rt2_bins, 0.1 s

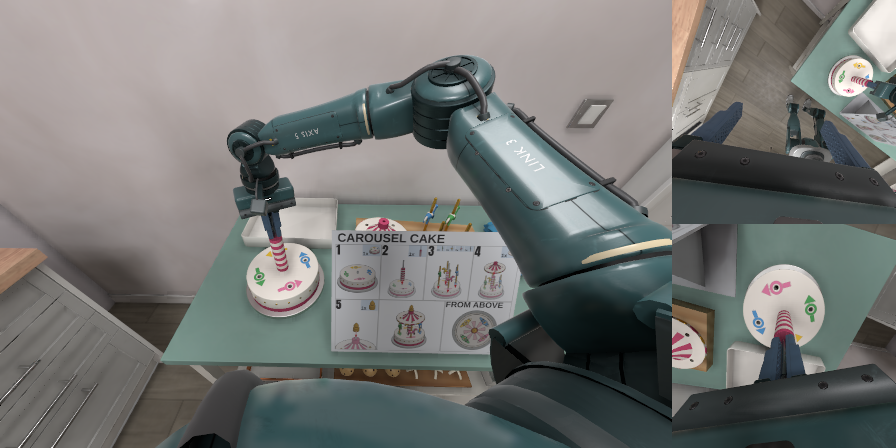R 512 -40 203, 1 0 -100, -4 100 0, 7. L 456 315 539, 0 0 -100, 0 -100 0, 110. Base. Head -22 41. Camera 105 -32 556, 70 -28 -66, -37 -93 0

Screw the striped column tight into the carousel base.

0 128 127 128 127 128 85 241 128 128 128 128 128 128 0 128 128 128 128 128
